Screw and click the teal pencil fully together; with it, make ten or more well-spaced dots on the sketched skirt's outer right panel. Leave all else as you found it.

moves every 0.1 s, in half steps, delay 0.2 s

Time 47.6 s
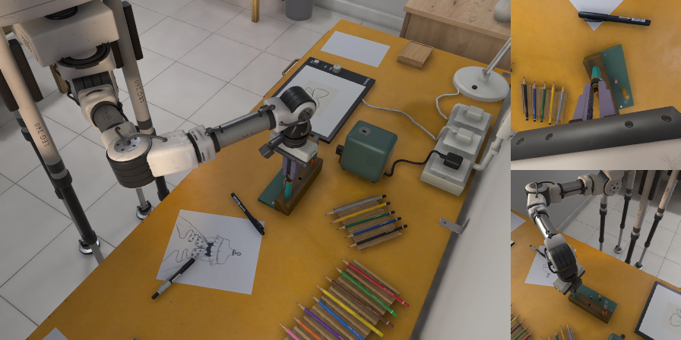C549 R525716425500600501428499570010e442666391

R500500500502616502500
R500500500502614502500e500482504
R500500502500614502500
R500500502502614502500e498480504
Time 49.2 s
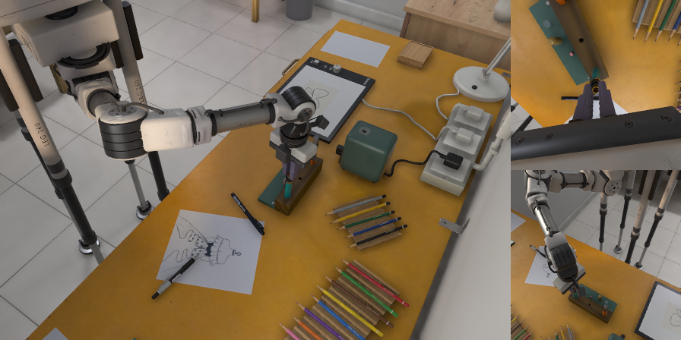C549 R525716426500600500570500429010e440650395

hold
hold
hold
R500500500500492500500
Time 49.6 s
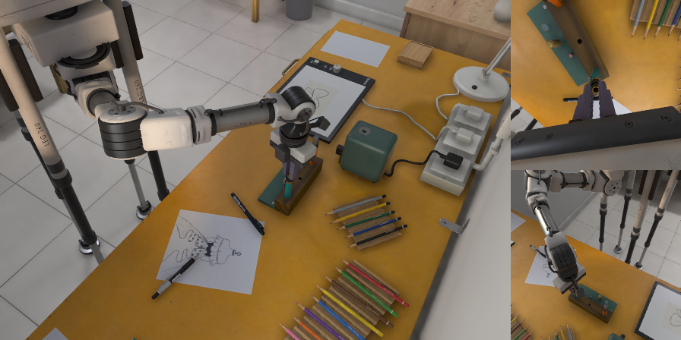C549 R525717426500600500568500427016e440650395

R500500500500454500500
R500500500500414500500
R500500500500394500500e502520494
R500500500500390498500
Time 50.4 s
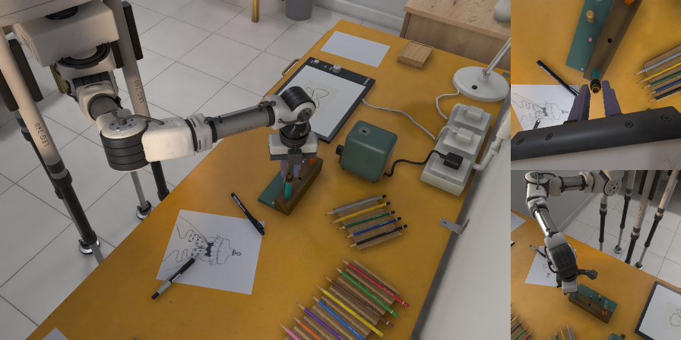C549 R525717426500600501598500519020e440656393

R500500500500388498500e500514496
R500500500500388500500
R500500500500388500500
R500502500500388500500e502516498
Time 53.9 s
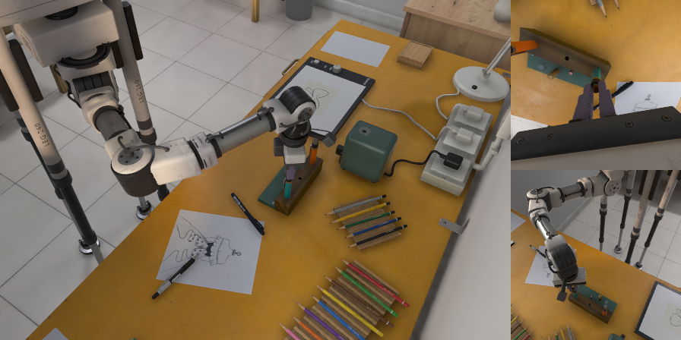C549 R525717426500600501500501400010e443672391

R498500500500576500500
R498500500500564500500e500496500
R500500500500560500500
R500500500502558502500e502492502
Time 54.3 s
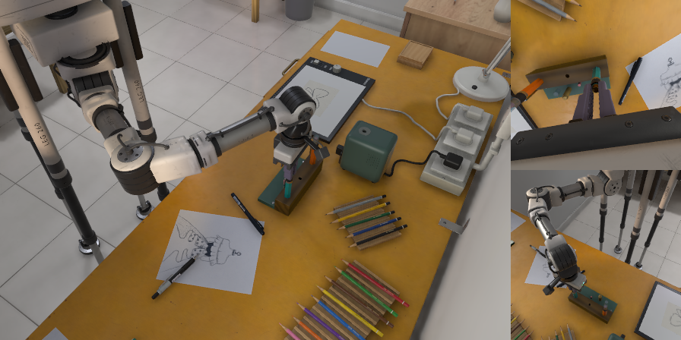C549 R525717426500600500444500417010e442671391

R500500500502558502500
R500500500500558500500
R500500502500558500500e498492500
R500500502500558500500
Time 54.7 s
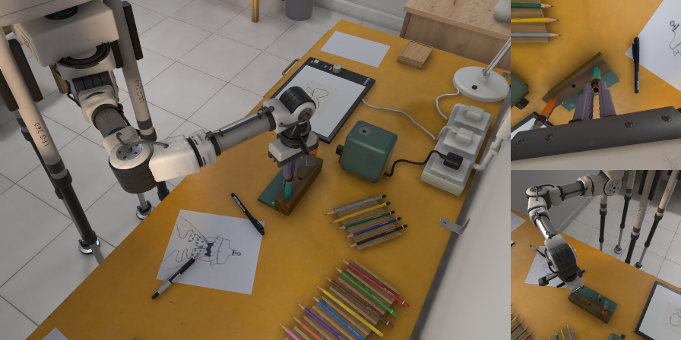C549 R525717425500600501415500448010e442670391

R500500500500496500500
hold
hold
hold
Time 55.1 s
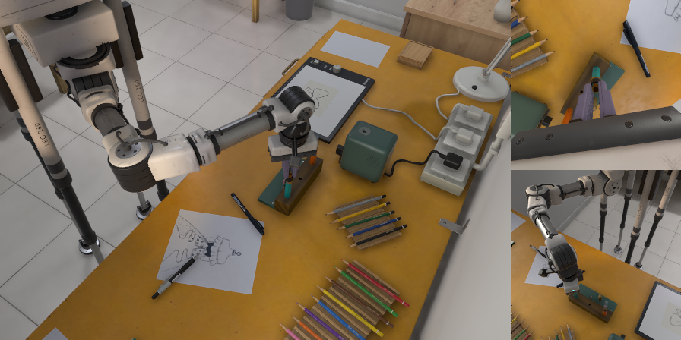C549 R524717426500600500404500472011e442669391

hold
R500500500500500500511
hold
hold
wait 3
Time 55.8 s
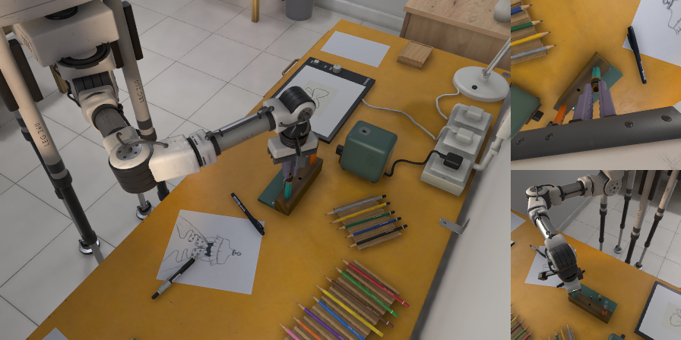C549 R524717426500600501406500465014e442670391

hold
R500488502498496498500
R500476506496490496500
R498478518492482492500
R499490534488476488500
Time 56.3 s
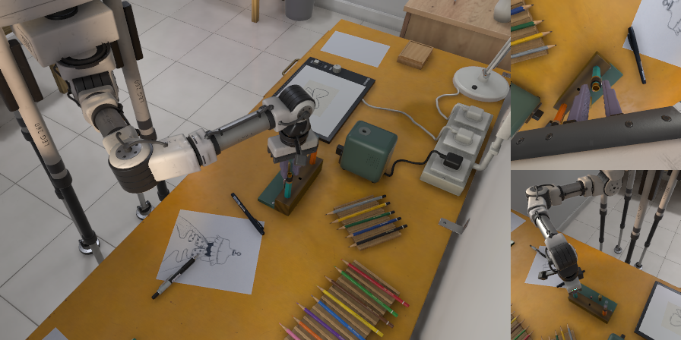C549 R525715426501600500407501463021e442669391

R499506544486472486500e504490504
R497516546486470486500e502494502
R497526542486468486500e500500500
R499534538486468486500
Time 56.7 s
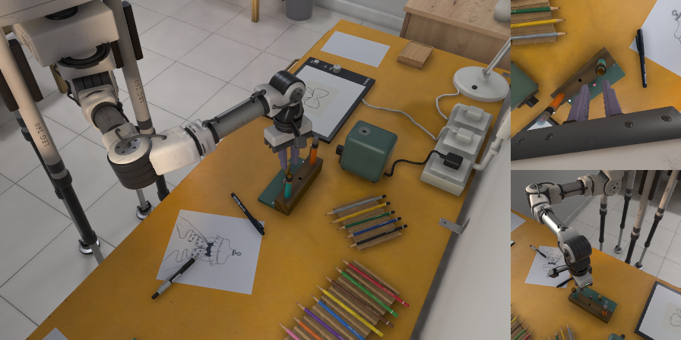C549 R524714433510599492415504447021e442667392

R501542530486468486500
R501546522486468486500
R498548516486468486500
R498550512486468484500
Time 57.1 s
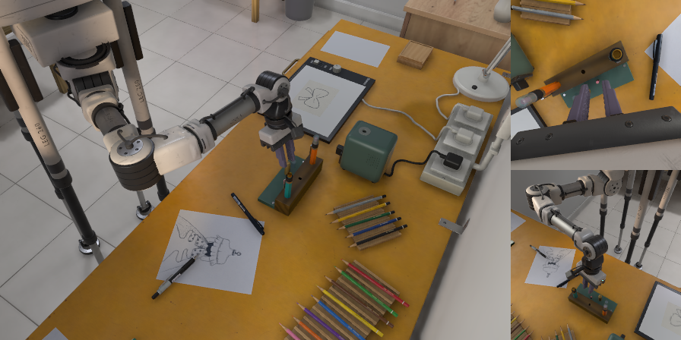C549 R524721440522596485430505428021e443668391

R500552508486468484500
R500550504486468486500e484512490
R500544502488474488500
R500536502492482492500
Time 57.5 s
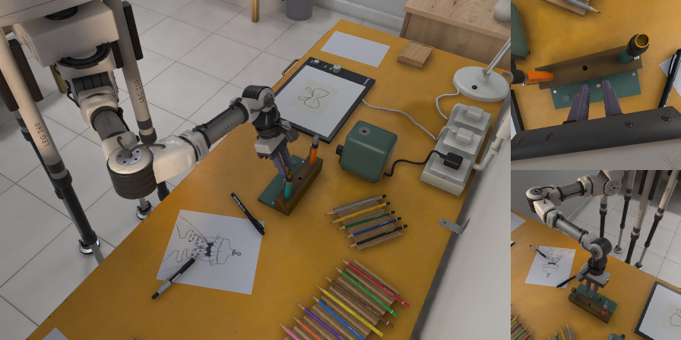C549 R524732443536591482449503414021e440673390

R500524502496490496500
hold
hold
hold
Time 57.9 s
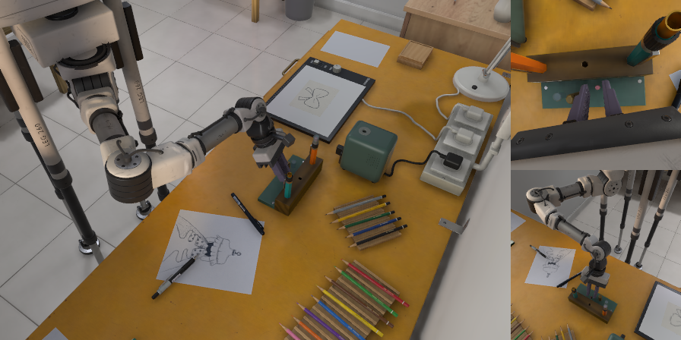C549 R524738443543589481460500408021e438675389

R500512498
R498526498
R498526498
R500516500
R500508500
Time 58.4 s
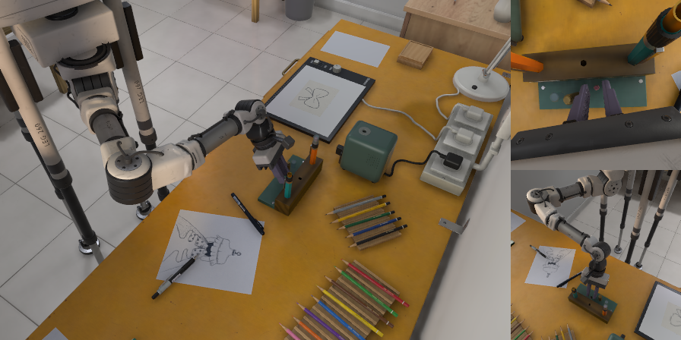C549 R524741443543589481460500408021e438676388

hold
R500500500
R500500500500500500478
hold
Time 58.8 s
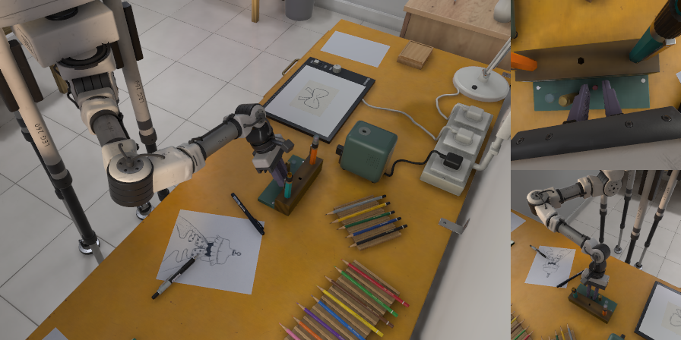C549 R524743443543589481460500408021e438678388

R500500500
hold
hold
hold
R500496500
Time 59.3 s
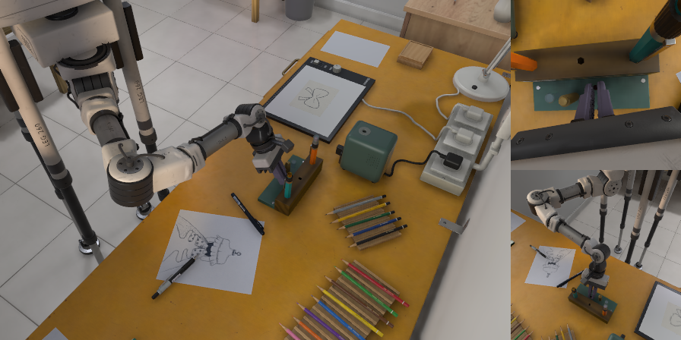C549 R524743443543589481460500408007e438678388

R500480500
R500460500500498500500
R500432496500496500500
R500410492500494500500
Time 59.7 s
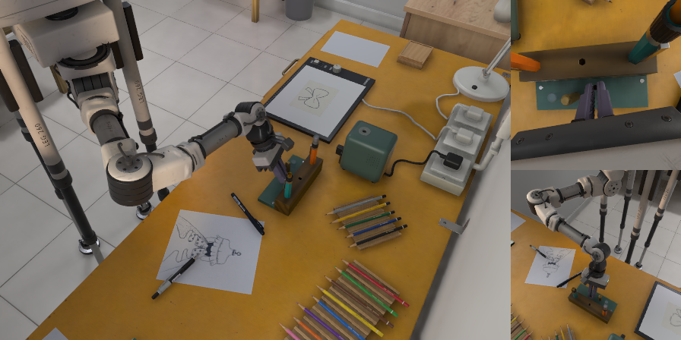C549 R524741443543589481460500408006e438677388

R500398484500494500500e476444495
R501398472500494500500
R501410456500496500500
R503428444500496500500
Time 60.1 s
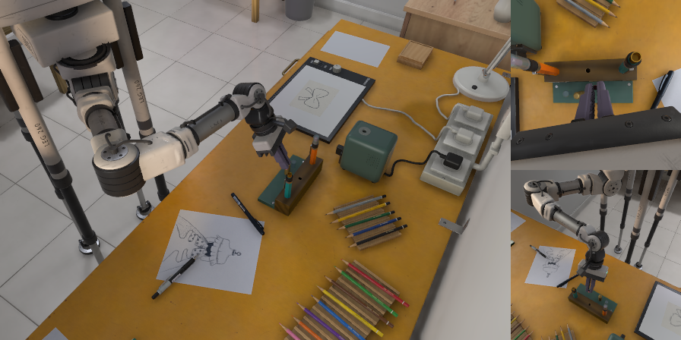C549 R524725441543588483463500407006e435668388

R503454440500496500500
R503478446500496500500
R501504464
R502516482
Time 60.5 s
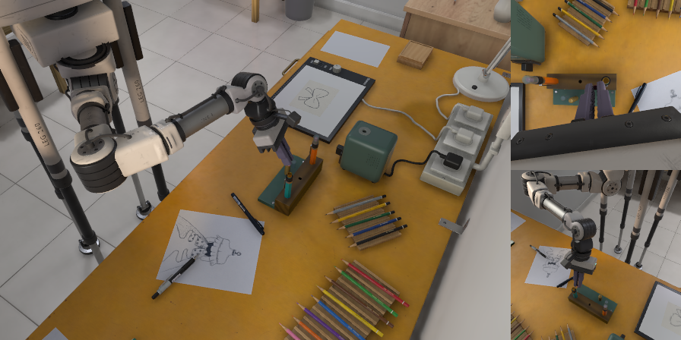C549 R524709429544589485466500406006e427662385

R500514494
R500506500
hold
hold
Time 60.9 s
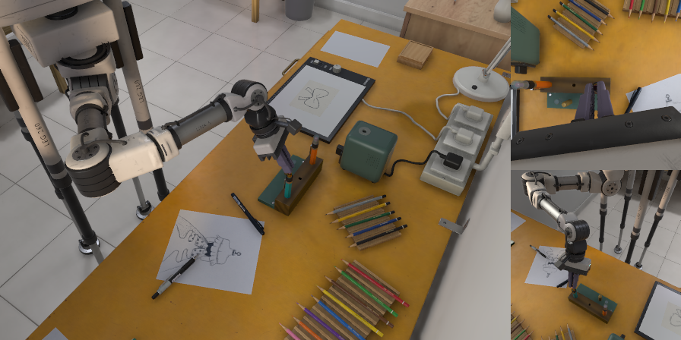C549 R524711425544589485467500406007e424664384

hold
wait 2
R500500500502500506500
R500500500502500510500e512490506
R502500500502500508500
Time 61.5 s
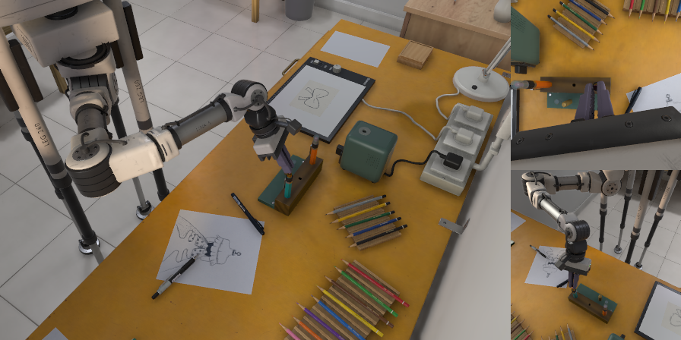C549 R524711425544589485467500406007e424664384

R502502500
R500508500
R500510500
R500512500
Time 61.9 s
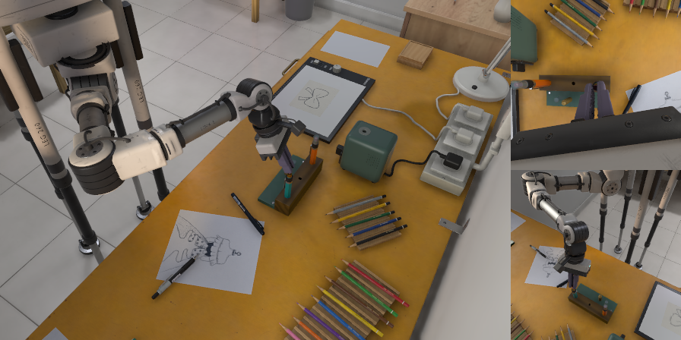C549 R524711425539591486467500406007e426663385

R500512500
R500516500
R500520500
R500524500
